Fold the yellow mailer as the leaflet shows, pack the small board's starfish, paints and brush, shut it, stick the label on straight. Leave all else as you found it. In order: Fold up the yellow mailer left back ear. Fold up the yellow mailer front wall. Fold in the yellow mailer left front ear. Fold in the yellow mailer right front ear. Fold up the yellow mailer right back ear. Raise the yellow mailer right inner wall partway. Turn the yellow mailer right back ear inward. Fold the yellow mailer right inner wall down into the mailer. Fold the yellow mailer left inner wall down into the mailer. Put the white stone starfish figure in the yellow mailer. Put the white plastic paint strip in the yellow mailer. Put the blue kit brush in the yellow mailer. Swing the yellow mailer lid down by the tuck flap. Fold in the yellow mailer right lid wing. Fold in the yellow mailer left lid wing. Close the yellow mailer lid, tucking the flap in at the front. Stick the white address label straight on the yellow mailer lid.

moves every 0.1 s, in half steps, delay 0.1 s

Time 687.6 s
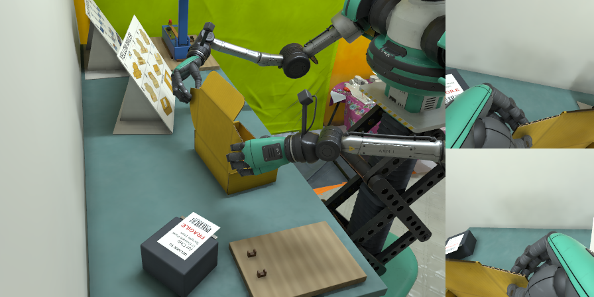C534 R482631514533556424409497458009t515534624i521558625m504558626r487558622l473560609e567629579 L515632445461556573589503545010t515466624i521443625m504440625r488439621l472440609e635594398

Rt500504500i500495500m500494500r500495500l500495500 Lt500496500i500505500m500505500r500504500l500504500
Rt500504500i500495500r500496500l500496500 Lt500495500m500505500r500504500l500504500
Rt500502499i500499499m500499499r500494500l500494500 Lt500501500i500501500m500505500r500504500l500504500
Rt500507497i500498498m500499498r500498499 Lt500498499i500503499m500499500r500506500l500505500
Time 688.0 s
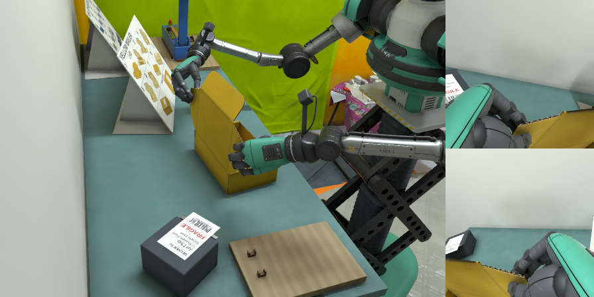C534 R482631514533556424409497458001t515536625i521552626m504552626r487553622l473554609e567629579 L515632445461556573589503545001t515463625i521448626m504445625r488444621l472445609e636594398

Rt501512496i500497498m500498498r501497499 Lt501493497i500505498m500500499r500507500l500505500
Rt501513496r501497499 Lt501488496i500507498m500501499
R501502502500502500500i500496499m500497499r501498499 L501504502500498500500t501486496i499507498r500502499
R508504502500510500500r500497499 L509506506501490497500t501487496i499507497r501502499
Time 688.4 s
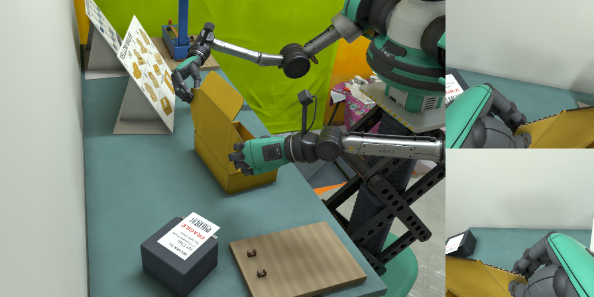C534 R482631514533556424409497458000t515538624i521552625m504552625r487551622l473550609e567629579 L515632445461556573589503545000t515463624i521449626m504446625r487449622l472450609e636594398

R515504505500520500500 L516506511502482499500r501503499
R520504506498526501500 L520506513500476500500r501503499
R525504505497530499500r501496498 L521506518501470502500
R528506506497534499500 L522508519501466502500
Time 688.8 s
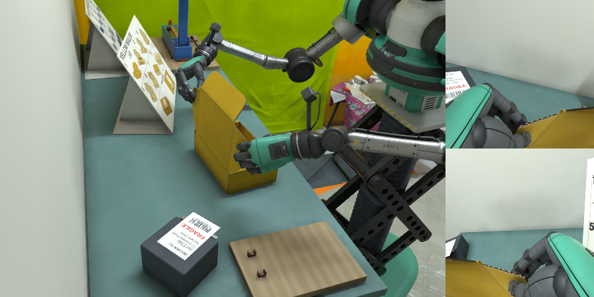C534 R484631515523556421405497470000t515538624i521551625m504552625r487552623l473550609e573634582 L517632447453556568583503555000t515462624i521449626m504447625r487448622l472451609e639598398

R531506504497538499500 L520508520501464502500
R532506501497538499500 L520508523502462503500
R531506497497538499500 L516508525502462503500e490540518
R530508495497536499500e561528487 L515508526502462503500e481540522
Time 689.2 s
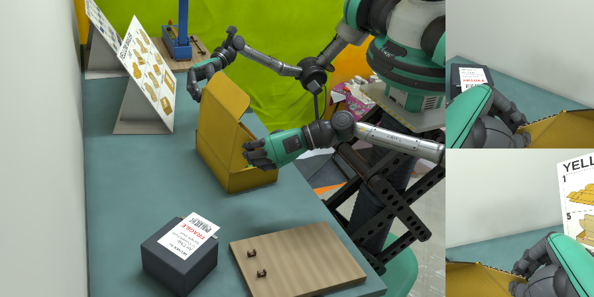C534 R489632517501555416400496496000t515538624i521551625m504552625r487553623l473550609e587643583 L521632449436555554567504574000t515462624i521448626m504447625r487448623l472451609e642607401

R531508492496536500500e556524490 L513508527502464503500
R530508490496538500500e553520490 L511508528502464503500
R530510488496538500500e549518480 L510510530502464503500
R528510484497536499500e550514470 L508510531502464503500
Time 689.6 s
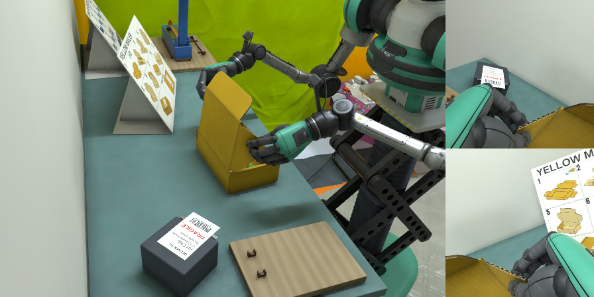C534 R494633516478553418403495523000t515538624i521552625m504552625r487551622l473550609e599648581 L523633453423553535544505589000t515461624i521448626m504447625r487449622l472451609e638615406

R527510483497536499500e546512461 L506510532502464503500
R526510481496538500500e544510457 L503510531502462503500
R526514481495538503500e543508456 L503514534502464503500t500490497m501502499
R527516480495536503500t501510497m500496498r501500500e545504459 L504516536500466504500
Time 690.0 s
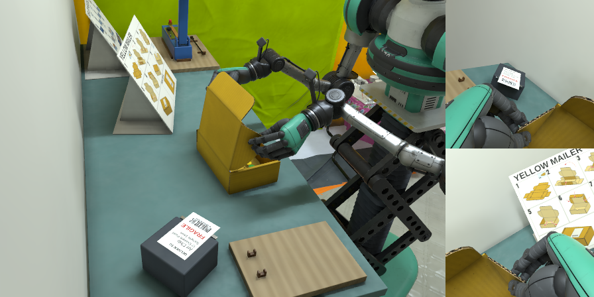C534 R499634515456550426413495549000t516538624i521554626m504552625r488549621l473550609e609651575 L525634458414550514519505598000t516461624i521447626m504447625r488450622l472451609e629626417

R531524485494530506500e545502473 L510524534498470508500e473542565
R534534490492524510500t500509497e548502497 L516534532497476514500e498546563
R538550499488514515500e548502533 L526550529495488518500e530550550
R535560506489504519500e541500557 L528558525493498519500e548544538
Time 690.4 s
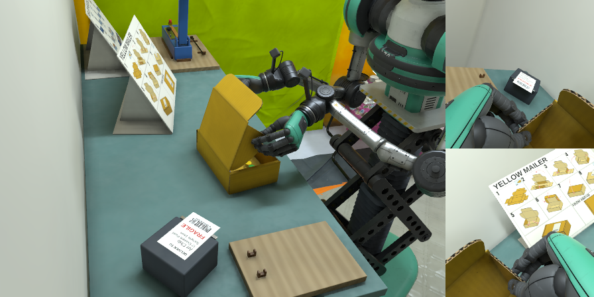C534 R504637513437544436427493568000t517539624i522555626m504552625r489549621l473550609e619652570 L528637463410543494496506600000t516461624i522445626m505447625r488451621l472451609e625634429

R523548502e524500544 L520544516495502510500e537528521
Re505498518 L504522507498502504500
R500510493500498500500
Rt498507497r499500500
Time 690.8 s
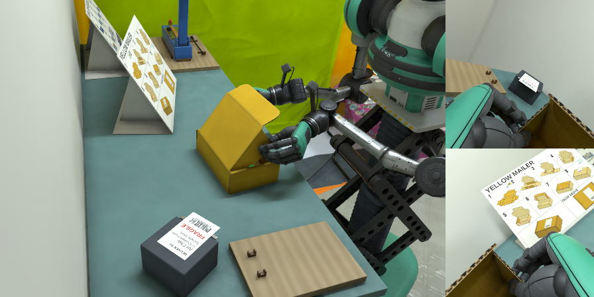C534 R509643515432534436429490570000t517539624i522556626m504552625r489549621l473550609e625652578 L532644465406534491494510599000t516461624i522444627m505447625r488451621l472451609e632640434

hold
R498508494t499506498i499493498m500497499
R498506497t500502499i500498499m500499499r501500500e489502509
R497504499t500500501i500501500m500501500r501501500l500501500e483500518
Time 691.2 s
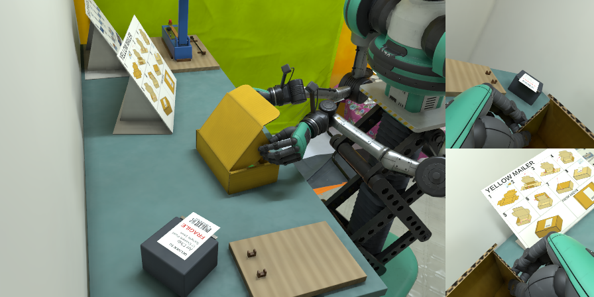C534 R509644515432534436429490570000t517539624i522556626m504552625r488549621l473550609e626652578 L532644465406534491494510599000t516461624i522444627m505447625r488451621l472451609e632640434

R497504502t500499500i500501500m500502500r501502500l500502500e481500522 L496506505
R496504505t500498500i500502500m500502500r500503500l500503500e481498522
R502504506t500497500i500502500m500502500r500503500l500503500e486498523
R507504507t500494500i500506499m500507499r500508500l499507500e491496527
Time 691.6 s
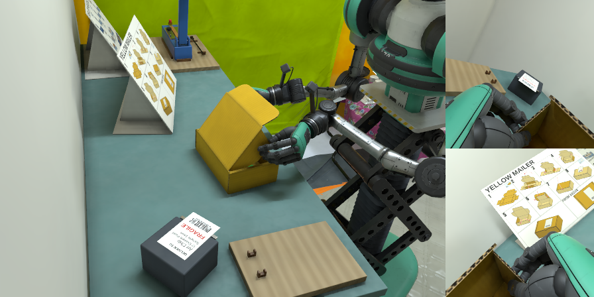C534 R509644515432534435429490570004t517538624i522559627m504555626r489551621l473551609e623652582 L532644465406534491494510599000t516461624i522445627m505447625r488451621l472451609e632641434

R520504513t499489500i499512498m501512499r500511500l500517500e499494536
R531502515t499491500m501514499e513494535
R537502517i499505499m500508500r499510501
R532502520502498499500t499498500i500499500m500502500r499507501l500504500 Lt500492497i499512496
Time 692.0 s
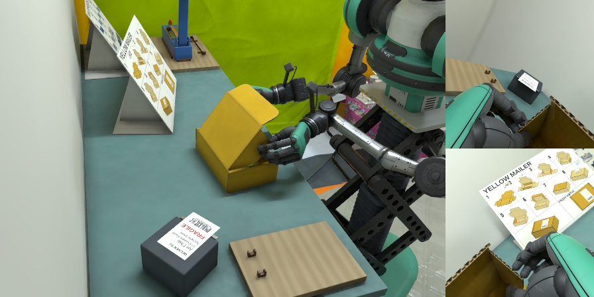C534 R513644518432534435429490569024t516528624i521569625m504566625r489561621l472566610e623650588 L532644466406534491494510599000t516461624i522445627m505447625r488451621l472451609e631640434

R507498533511490495500t499494500i500503500m500504500r499511500l500507500
R483490547522480493500t499488500i500509500m500510500r500512500l500512500
R469480548528476492500t500487500i500512500m500512500r500512500l500513500
R468474539528476489500r500509500e416456588
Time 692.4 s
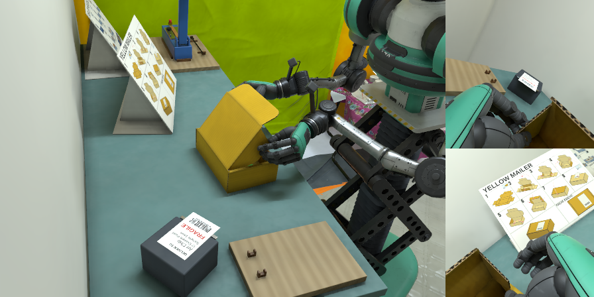C534 R515643524438542434424487563036t515522624i521573625m504573625r488573621l473575610e623648599 L532644465406534491494510599000t516462624i522446627m505448624r488451621l472451609e631641434

R471462521528476489500e406450572 Lt499490497m499500500
R473452506530474490500t500498500
R473444496530474490500
R473442491528476489500
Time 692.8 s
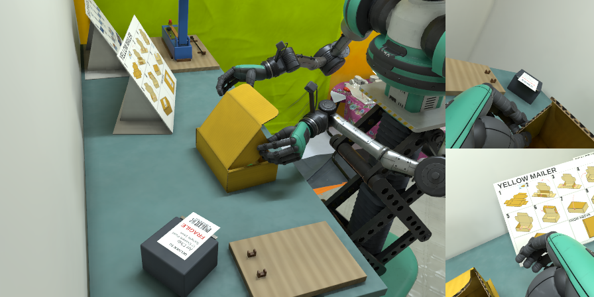C534 R510635530453559434413482545053t515513624i521581625m504581625r488582622l473584610e605638614 L531644466406534491494510599000t516462625i522446626m504448624r488451621l472451609e631640435

R474440489528476489500
R475442487530476490500
R480444484528476492500
R486452478527474490500
